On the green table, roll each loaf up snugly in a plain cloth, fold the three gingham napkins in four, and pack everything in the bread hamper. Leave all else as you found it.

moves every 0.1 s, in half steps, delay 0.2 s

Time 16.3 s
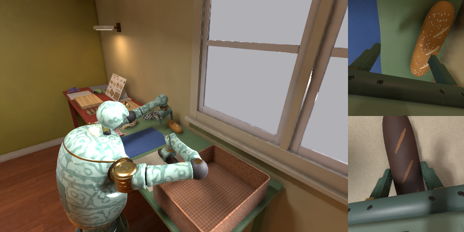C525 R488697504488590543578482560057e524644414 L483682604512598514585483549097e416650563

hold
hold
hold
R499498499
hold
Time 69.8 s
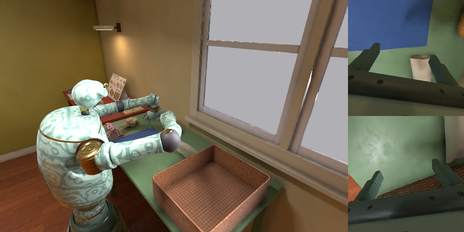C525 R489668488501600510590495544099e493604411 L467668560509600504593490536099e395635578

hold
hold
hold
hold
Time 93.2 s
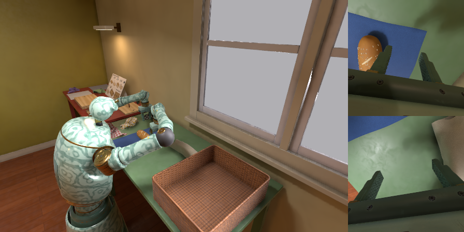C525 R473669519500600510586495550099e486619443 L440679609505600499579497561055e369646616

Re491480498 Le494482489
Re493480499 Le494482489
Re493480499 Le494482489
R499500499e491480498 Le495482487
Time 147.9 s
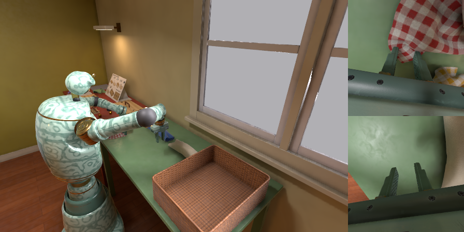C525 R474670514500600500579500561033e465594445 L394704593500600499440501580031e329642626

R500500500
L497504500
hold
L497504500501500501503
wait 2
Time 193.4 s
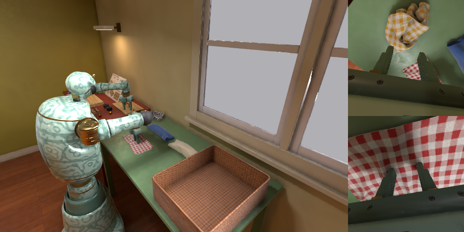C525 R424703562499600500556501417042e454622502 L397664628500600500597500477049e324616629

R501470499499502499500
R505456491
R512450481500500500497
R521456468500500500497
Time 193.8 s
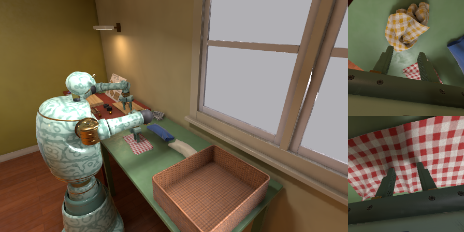C525 R425699562500600500555500417043e455620502 L397664628500600500597500477049e324616630

R528468458
R532478453
R533484449
R533490449
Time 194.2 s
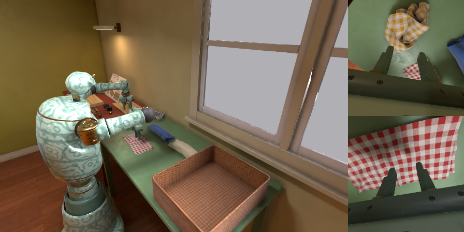C525 R430691555500600500555500417040e459613495 L397664628500600500597500477049e324616630

R533494449500500500497
R532500448
R529504448
R522504458
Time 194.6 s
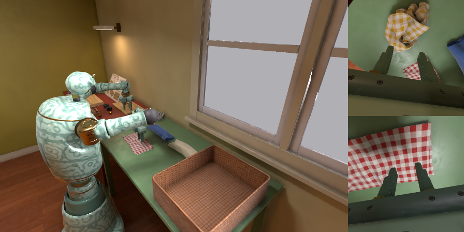C525 R437689544500600501555500417037e464611483 L397664628500600500597500477049e324616629

R516504471
R508502486
hold
R500500500
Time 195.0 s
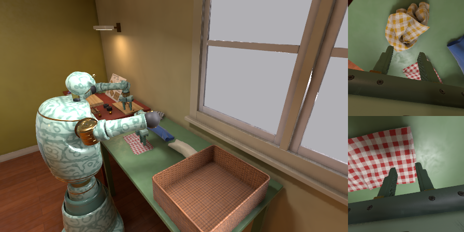C525 R442690536500600501555500417037e467611473 L397664628500600500597500477049e324616629

hold
hold
hold
R499508499
R499518499500502503496
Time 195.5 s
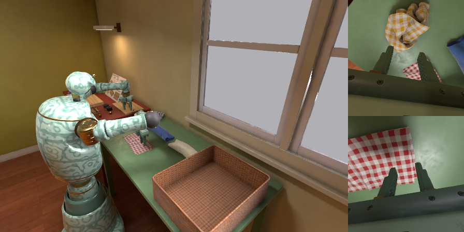C525 R442690536500600500555500417037e467611473 L397664628500600500597500477049e324616630

R498528496
R498534496501502501500
R498534496503502503500
R500532497503502503497
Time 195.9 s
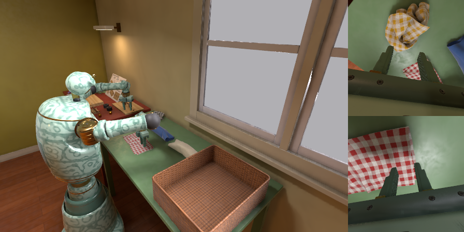C525 R442694536499600500554501416033e468613473 L397664628500600500597500477049e324616629

R499526499
R499518499
R499508499
R499502499
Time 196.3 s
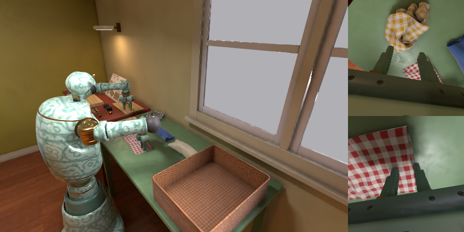C525 R442701535498600502553503415030e468618472 L397664628500600500597500477049e324616629

hold
hold
R499504499
R499510499
R499512499
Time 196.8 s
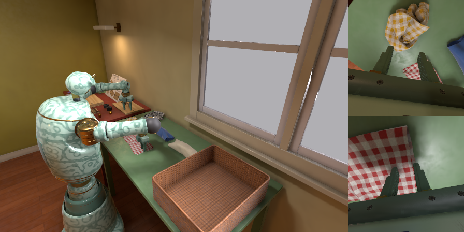C525 R442702535498600502553503415030e468619472 L397664628500600500597500477049e324616629

R500510500
R500510500501500501500
R500508500
R499506499
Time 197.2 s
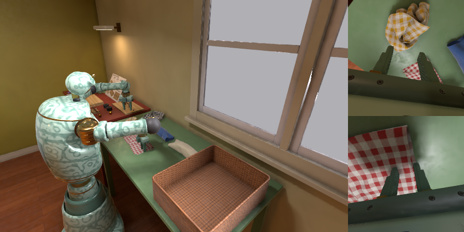C525 R442703535498600502553502415030e468620473 L397663627501600500597500477049e324616629

hold
hold
R500506500500500500493
R499506501
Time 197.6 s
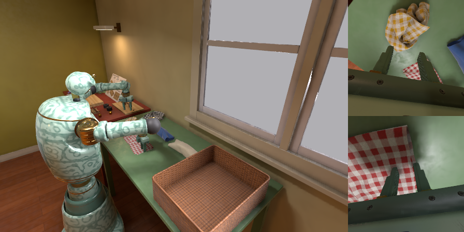C525 R442703535498600502553503415030e468620473 L397664628500600500597500477049e324616629

R497506503501500501496
R497504503
R497504503501500501495
R496504504
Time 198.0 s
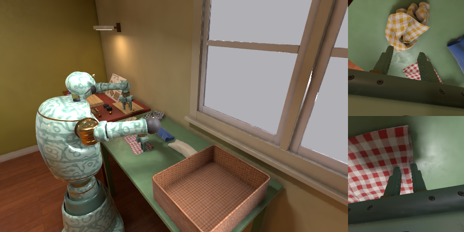C525 R441703535498600502553503415021e468620473 L397664628500600500597500477049e324616629

R496504504500500500495
R497506503
R497504503500500500496
R497504503
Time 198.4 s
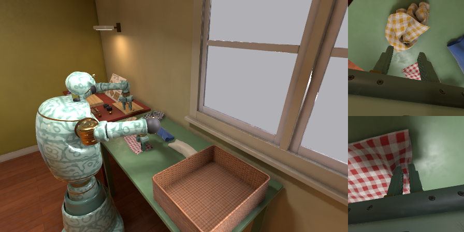C525 R441703536498600502553503415013e468620474 L397664628500600500597500477049e324616629

R496506504500500500496
R496504504
R499506504
R499506504
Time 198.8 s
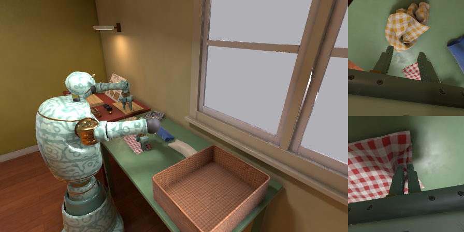C525 R440703537498600502553503415008e468620475 L397663628500600500597500477049e324616629

R497504503
R497504503
hold
hold
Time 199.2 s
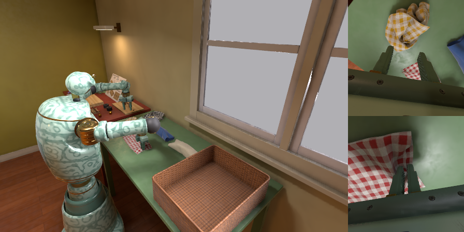C525 R440703538498600502553503415008e467620475 L397664628500600500597500477049e324616629

hold
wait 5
R503492497
R504484493
R507476490501500501495
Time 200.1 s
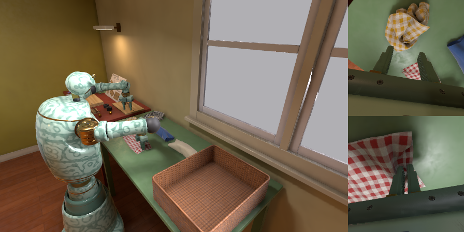C525 R440703538498600502553503415007e467620475 L397664628500600500597500477049e324616629

R508466486
R507468487
R505480491
R503490497
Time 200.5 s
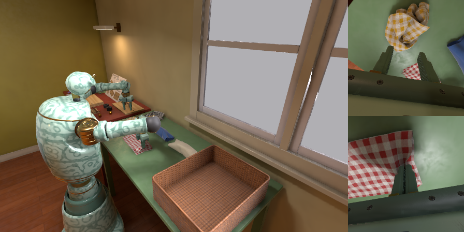C525 R441697535498600503553504415002e468617472 L397664628500600500597500477049e324616630

hold
hold
hold
hold
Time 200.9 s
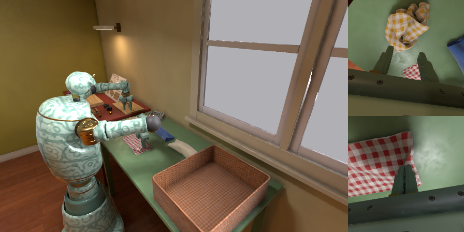C525 R442695535497600503553504415002e468615470 L397664628500600500597500477049e324616630

hold
R509500481500498500500
R520502464
R532502448499500499500
R538502440
R541502437496498499500
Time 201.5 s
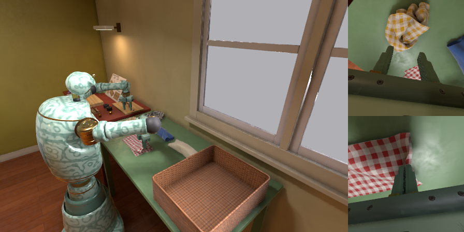C525 R445695530498600503554504416002e469615466 L397664628500600500597500477049e324616630

R540504436
R540502436
R540502433497500497500
R541500435
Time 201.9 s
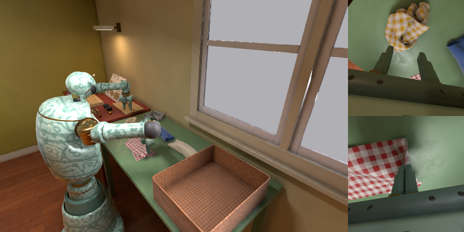C525 R454696516498600501555502416002e470614452 L397664628500600500597500477049e324616629

R540500436497498497500e489490441
R541500435497498497500
R543500436496500496500
R541500435494500497500e482510446
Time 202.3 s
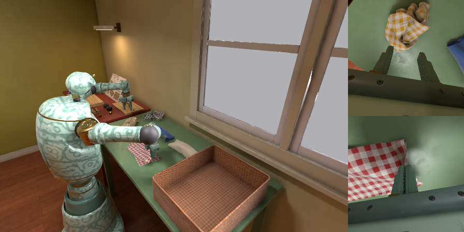C525 R463697502500600500555500417002e468613438 L397664628500600500597500477049e324616630

R540498436494500497500e479514440
R540498436496500496500e478512447
R540500436496500496500e477516449
R543500436496500496500
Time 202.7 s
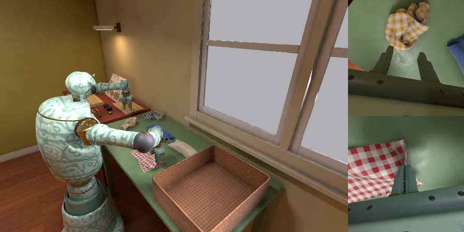C525 R472696488502600497555496417002e464614425 L397664628500600500597500477049e324615629

R541500437496500496500
R532498451496500496500
R520498467
R509498484
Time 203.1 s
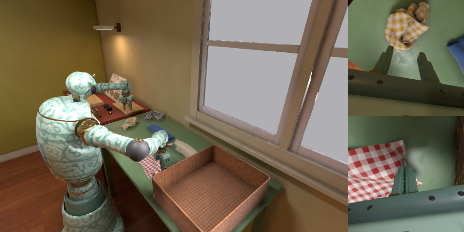C525 R481697474505600494555493417002e458617414 L397664628500600500597500477049e324616630

R503500494
hold
hold
hold
L509500476500498500497
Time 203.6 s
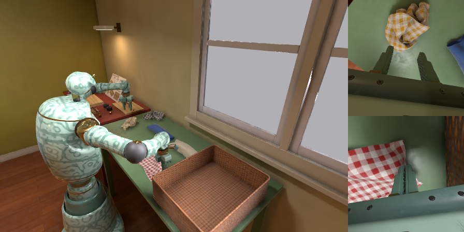C525 R483697471505600493555491417002e457618411 L397664628500600500597500477049e324616630

L521502451500496500492
R500500500500502500500 L528502431
L533504419500498500494
L534508412500496500500
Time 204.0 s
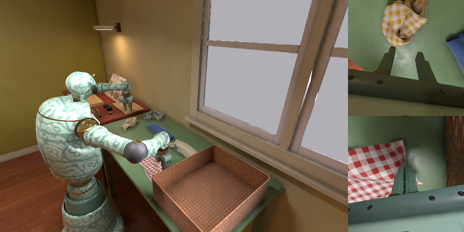C525 R483697471505600493555491417002e457618411 L400664621500600500598500479041e327615629

L536510411500496500495
L534512412500496500500
R499498499501502501500 L534512412500496500495
L534514412
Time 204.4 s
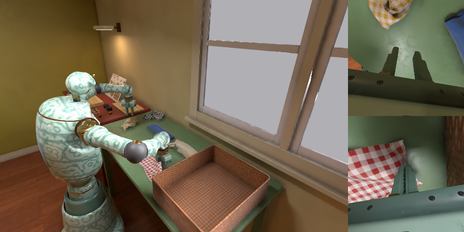C525 R483697471505600493554491417002e457618411 L408666602500600501598500481030e338614627

L534516412499498499494
L533516411499496499500
L533516411499496499494
R499500499 L533518411500496500500
